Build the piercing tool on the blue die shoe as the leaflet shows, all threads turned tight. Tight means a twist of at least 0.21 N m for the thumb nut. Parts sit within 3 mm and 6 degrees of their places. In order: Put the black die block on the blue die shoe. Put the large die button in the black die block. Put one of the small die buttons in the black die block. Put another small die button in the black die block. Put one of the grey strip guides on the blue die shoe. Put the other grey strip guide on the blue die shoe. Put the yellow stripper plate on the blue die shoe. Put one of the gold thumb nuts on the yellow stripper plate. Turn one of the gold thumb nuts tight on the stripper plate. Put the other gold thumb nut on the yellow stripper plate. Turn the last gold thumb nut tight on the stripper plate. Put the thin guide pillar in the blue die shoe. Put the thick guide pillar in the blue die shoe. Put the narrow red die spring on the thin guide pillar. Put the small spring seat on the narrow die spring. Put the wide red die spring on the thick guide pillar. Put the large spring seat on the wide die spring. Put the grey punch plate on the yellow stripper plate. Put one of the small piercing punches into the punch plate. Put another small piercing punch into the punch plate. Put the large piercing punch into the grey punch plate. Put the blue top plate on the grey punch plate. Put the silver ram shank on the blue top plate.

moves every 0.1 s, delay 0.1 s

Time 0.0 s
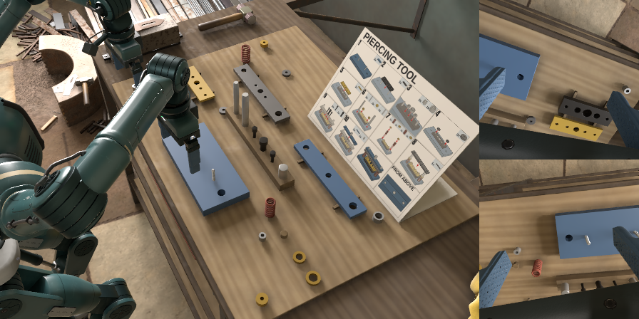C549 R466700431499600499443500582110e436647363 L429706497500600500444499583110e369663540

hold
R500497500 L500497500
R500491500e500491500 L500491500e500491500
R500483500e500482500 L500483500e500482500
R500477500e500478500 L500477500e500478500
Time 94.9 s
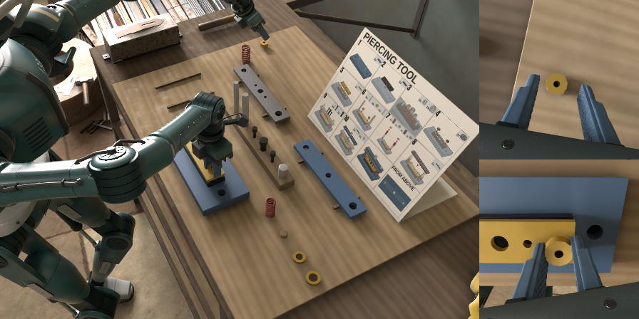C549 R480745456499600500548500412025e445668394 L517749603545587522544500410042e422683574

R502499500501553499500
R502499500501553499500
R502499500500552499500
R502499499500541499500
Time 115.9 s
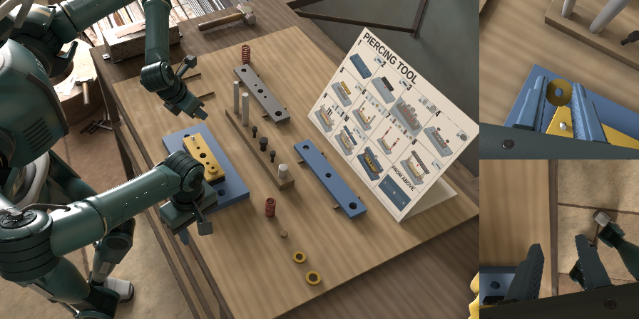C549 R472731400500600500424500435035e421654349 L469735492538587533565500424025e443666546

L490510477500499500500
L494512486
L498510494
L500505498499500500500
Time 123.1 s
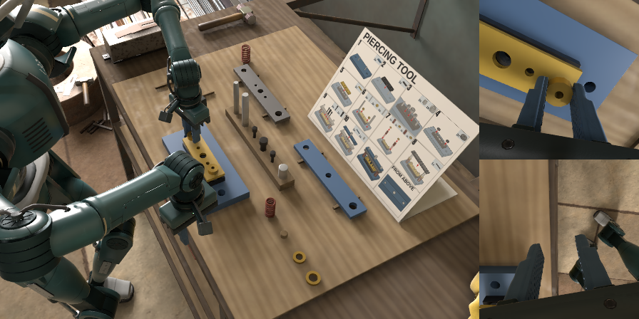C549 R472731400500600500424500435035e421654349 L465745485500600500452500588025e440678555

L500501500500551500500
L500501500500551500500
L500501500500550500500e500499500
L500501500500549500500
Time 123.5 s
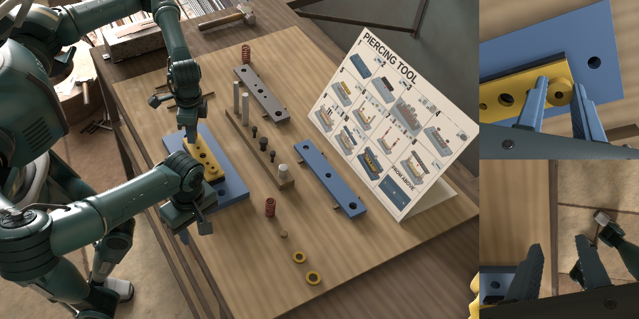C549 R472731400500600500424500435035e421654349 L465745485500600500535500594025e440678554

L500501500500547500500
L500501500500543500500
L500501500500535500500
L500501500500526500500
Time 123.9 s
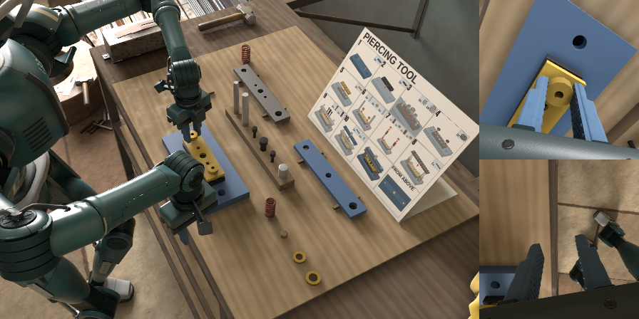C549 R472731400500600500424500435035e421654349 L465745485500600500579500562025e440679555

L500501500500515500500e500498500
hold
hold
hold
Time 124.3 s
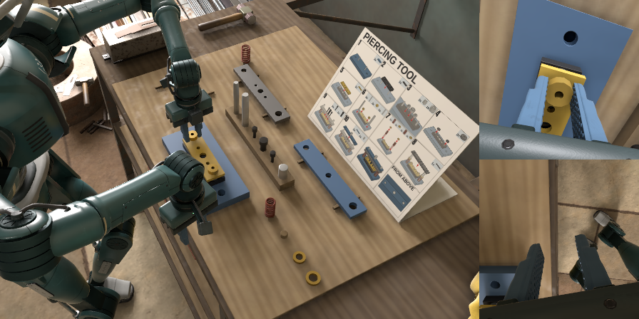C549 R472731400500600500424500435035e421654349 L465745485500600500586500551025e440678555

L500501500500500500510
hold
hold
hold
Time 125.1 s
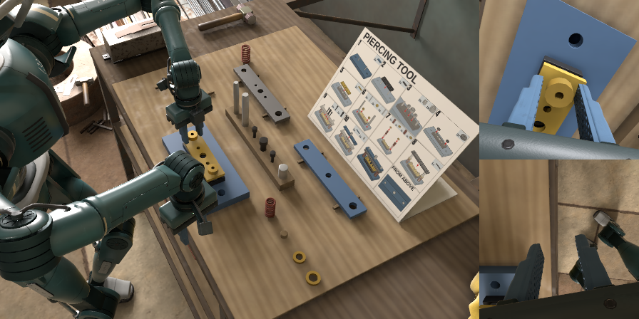C549 R472731400500600500424500435035e421654349 L465746485500600500569500572035e440679555

L500500500500451500500e500498500
L500500500500449500500
L500500500500449499500
L500500500500449500500
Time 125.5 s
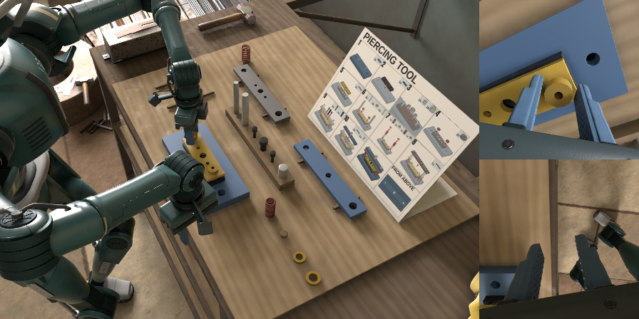C549 R472731400500600500424500435035e422654349 L465746485500600500490500599035e440679554

L500500500499449500500e499498501
L500500500500449500500
L500499500500449500500
L500499500500448500500
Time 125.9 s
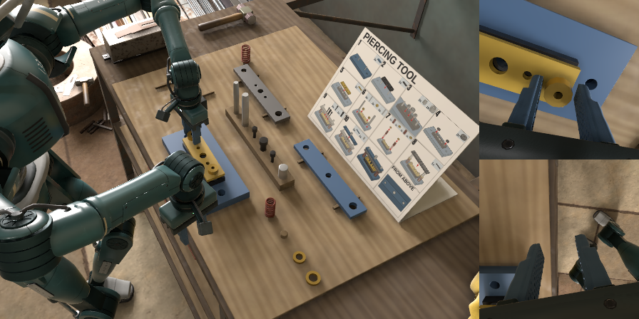C549 R472731400500600500424500435035e421654349 L465745485500600500429500570035e440678554

L500500500500449500500
L500501500500449500500e500497500
L500501500500449500500
L500500500500448500500
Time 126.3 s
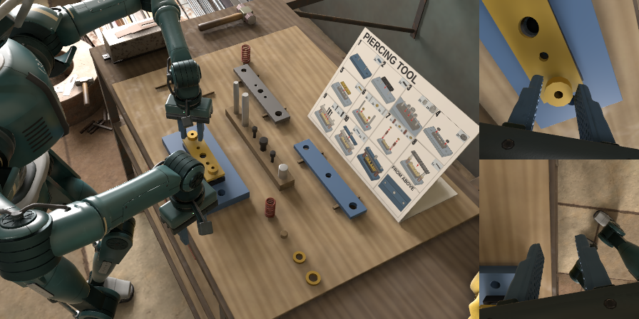C549 R472731400500600500424500435035e421654349 L465746485500600500401500490035e440678554

L500500500500449500500
L500500500500449500500
L500500500500449500500e500496499
L500500500500449499500
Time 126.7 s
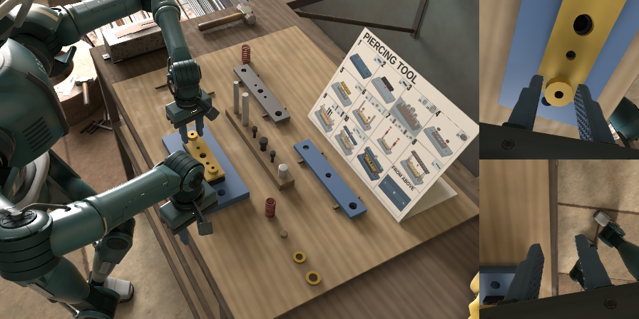C549 R472731400500600500424500435035e421655349 L465746485499600500429499429035e440678554

L500499500500448499500
L500499500500448500500
L500500500500449500500
L500500500500449500500
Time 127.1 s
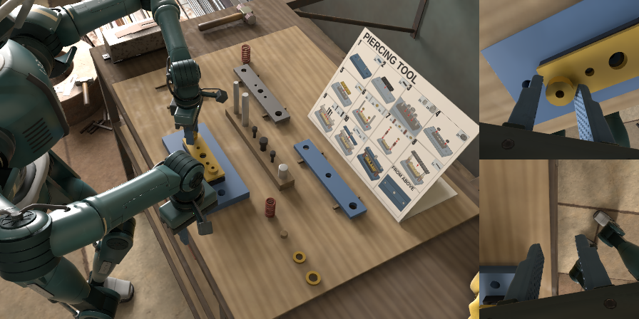C549 R472731400500600500424500435035e421655349 L465745485500600500501500400035e440678554

L500500500500449500500
L500500500500449500500e500497500
L500500500499450500500
L500500500499452500500
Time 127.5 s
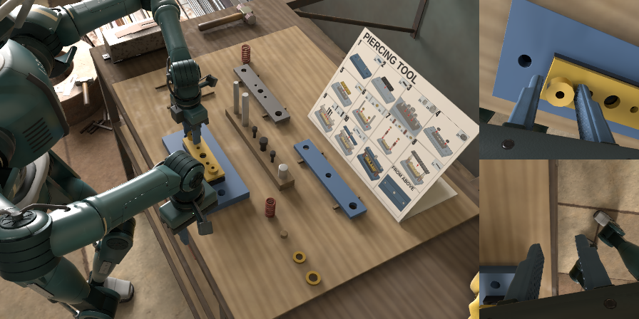C549 R472731400500600500424500435035e421655349 L465745485500600499577500436035e440677555

L500501500500458500500
L500500500500466500500
L500500499500478500500
L500500500500491500500
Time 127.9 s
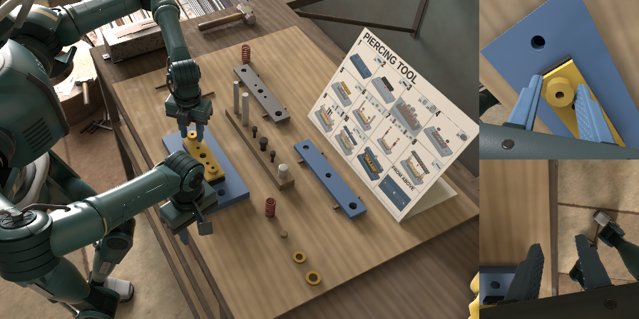C549 R472731400500600500424500435035e421655349 L465745485500600500596500473035e440678555

hold
L500500500500500500500
L500500500500500500465
hold
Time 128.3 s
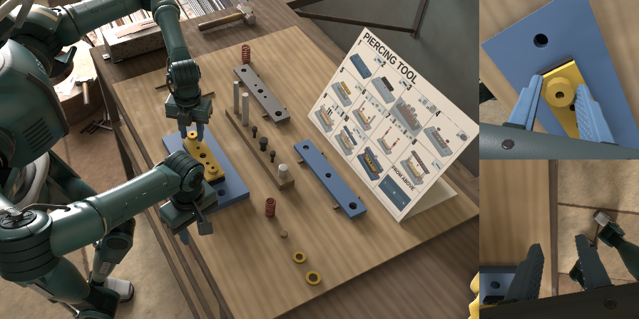C549 R472731400500600500424500435035e421655349 L465745485500600500597500475026e440678555

hold
hold
L500500500500507500500
L500500500500519501500e501498498
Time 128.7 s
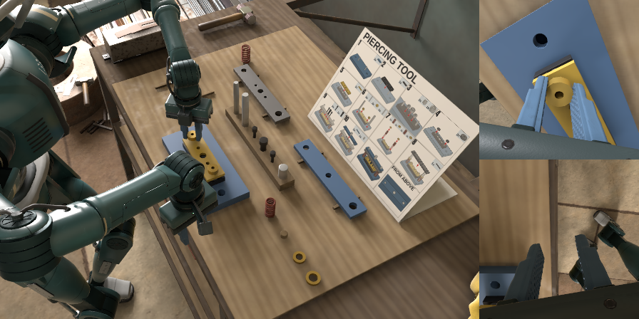C549 R472731400500600500424500435035e421655349 L465745485500600500594500467025e440678555

L500500500500532500500
L500500500500543500500
L500500500501549500500
L500500500501551500500e501498498
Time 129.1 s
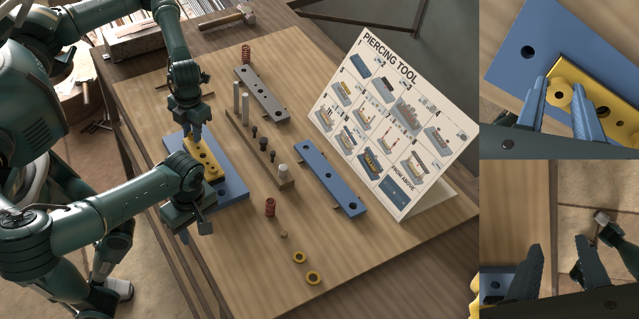C549 R472731400500600500424500435035e421654349 L465746485500600499562500422025e440678555

L500500500500552500500
L500500500500552500500
L500500500501552500500
L500500500500551500500
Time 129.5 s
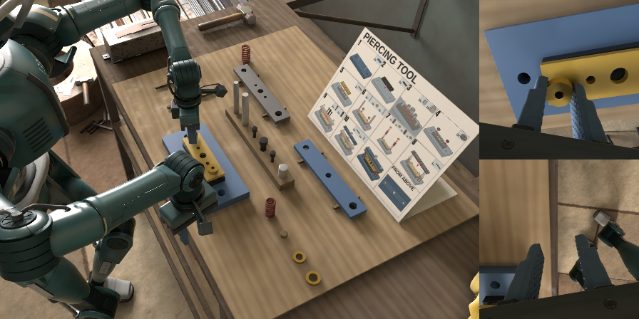C549 R472731400500600500424500435035e421655349 L465746485500600499488499401025e440678554

L500500500500552500500e500498500
L500500500501552499500
L500500500500551499500
L500500500500551500500
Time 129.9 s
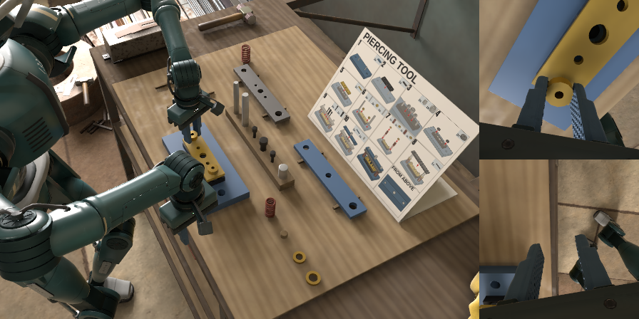C549 R472731400500600500424500435035e421654349 L465746485500600499421499439025e440678554

L500500500500552500500
L500500500500552500500e500498500
L500500500500552499500
L500500500500552499500
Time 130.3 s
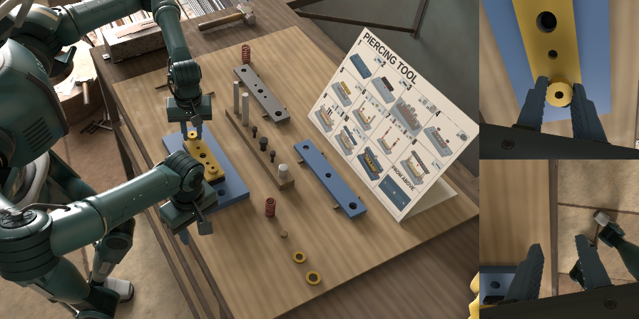C549 R472731400500600500424500435035e421654349 L465746485499600500401500514025e440678554

L500500500500552500500
L500500500500552500500
L500500500500551499500e500497499
L500500500500551499500
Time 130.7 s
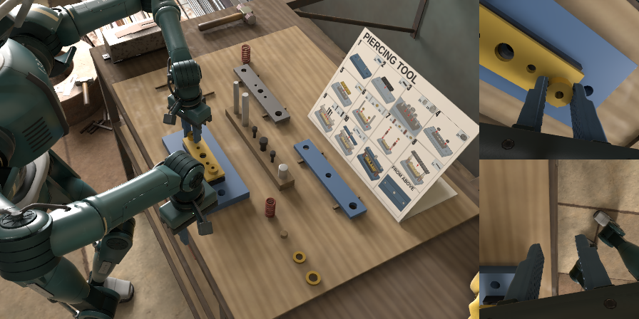C549 R472731400500600500424500435035e421655349 L465746485500600500440500580025e440678554

L500500500500552500500
L500500500500552500500
L500500500500552500500
L500500500500552500500e500498500
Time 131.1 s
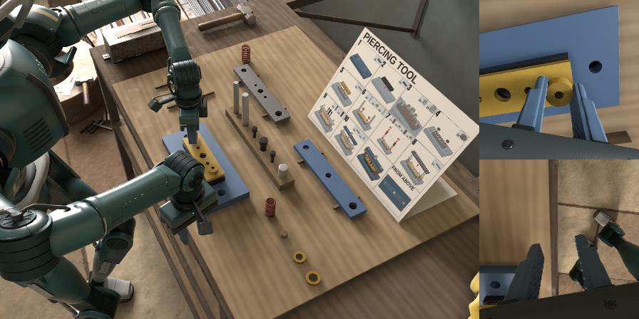C549 R472731400500600500424500435035e421655349 L465746485500600500515500599025e440679554

L500500500500550500500
L500500500500546500500
L500500500500540500500
L500500500500532500500
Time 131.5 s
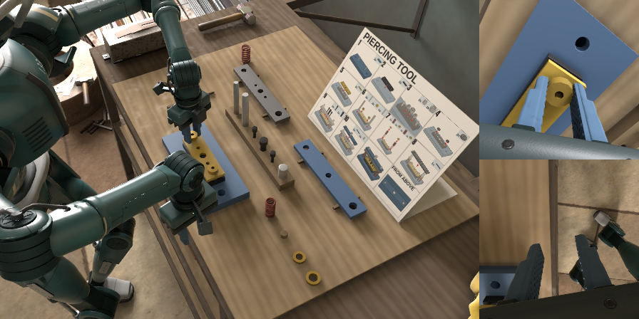C549 R472731400500600500424500435035e421654349 L465746485500600500575500566025e440679554

L500500500500521500500
L500500500500509500500
hold
hold
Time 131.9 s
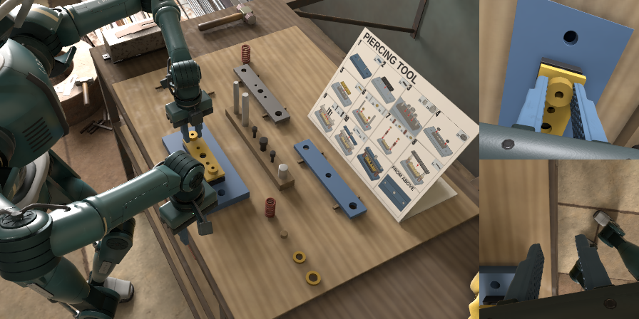C549 R472731400500600500424500435035e421654349 L465746485500600500586500550025e440679554

L500500500500500500510
hold
hold
hold
L500500500500493500500
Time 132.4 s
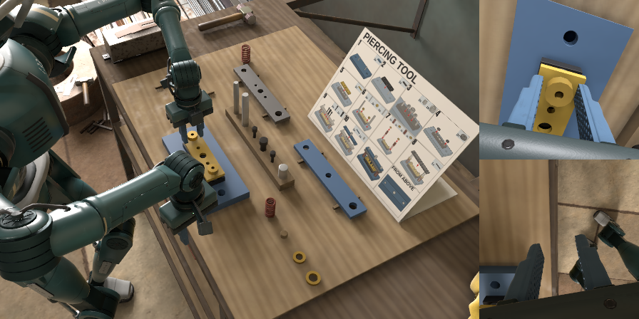C549 R472731400500600500424500435035e421654349 L465746485500600500586500550035e440679554

L500500500500481500500
L500500500500468500500e500498500
L500500500500457500500
L500500500500451500500
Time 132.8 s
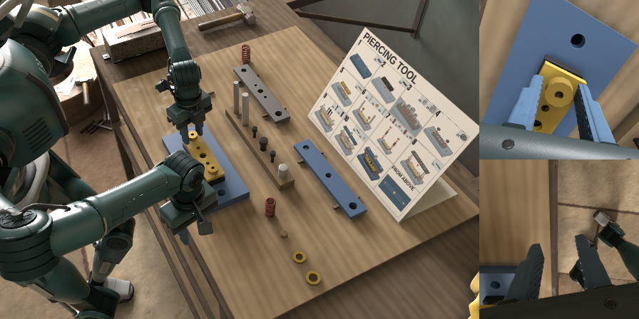C549 R472731400500600500424500435035e421654349 L465746485500600500555500583035e440679554

L500500500500449500500e500499500
L500500500500449500500
L500500500500449500500
L500500500500449500500
